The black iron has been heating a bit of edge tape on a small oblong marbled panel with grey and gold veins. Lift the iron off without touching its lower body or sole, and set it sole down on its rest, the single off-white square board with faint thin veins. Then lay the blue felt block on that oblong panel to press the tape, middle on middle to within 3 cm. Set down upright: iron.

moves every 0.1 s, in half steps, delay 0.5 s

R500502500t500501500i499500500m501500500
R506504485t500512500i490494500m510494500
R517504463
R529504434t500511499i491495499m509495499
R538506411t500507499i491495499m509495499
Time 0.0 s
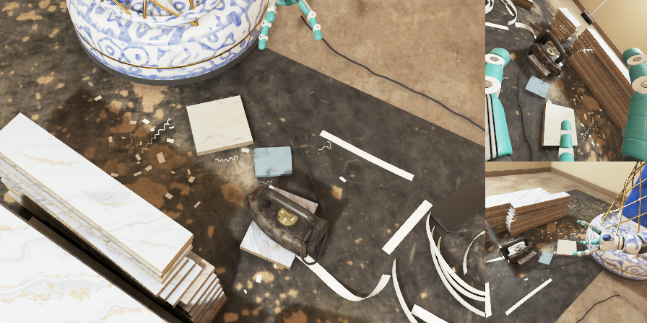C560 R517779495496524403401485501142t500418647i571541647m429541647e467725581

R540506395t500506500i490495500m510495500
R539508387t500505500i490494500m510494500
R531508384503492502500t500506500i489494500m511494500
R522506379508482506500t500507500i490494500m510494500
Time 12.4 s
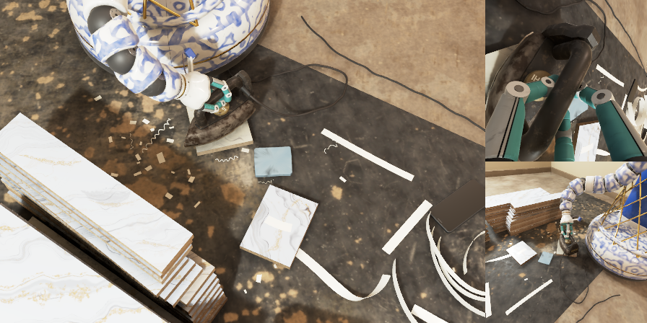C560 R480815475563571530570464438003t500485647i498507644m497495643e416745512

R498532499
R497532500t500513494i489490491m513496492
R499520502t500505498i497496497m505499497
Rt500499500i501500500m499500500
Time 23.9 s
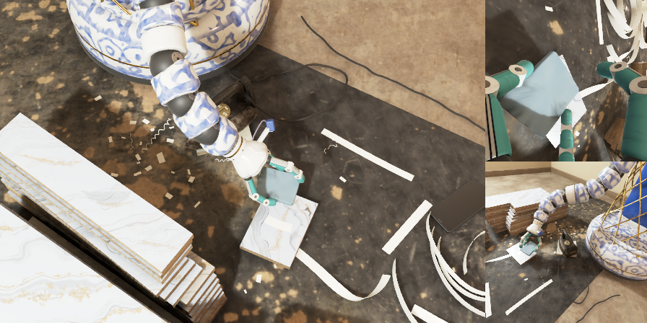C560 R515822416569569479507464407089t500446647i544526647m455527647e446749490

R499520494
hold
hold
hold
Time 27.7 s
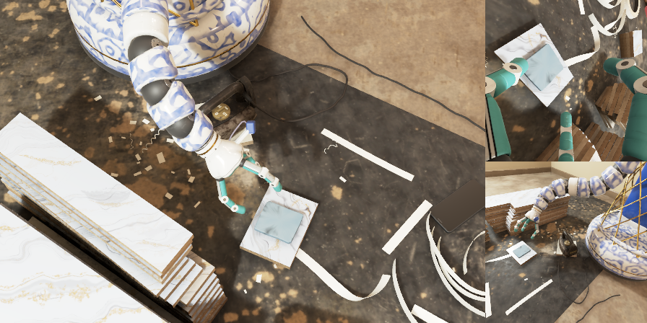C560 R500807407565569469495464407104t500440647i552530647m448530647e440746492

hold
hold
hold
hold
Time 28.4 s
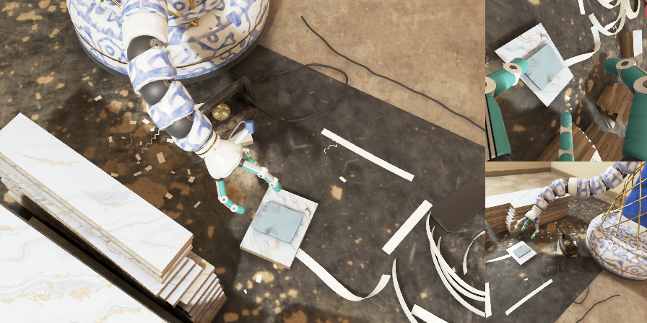C560 R500808407565569469495464407104t500440647i552530647m448530647e439746492

done
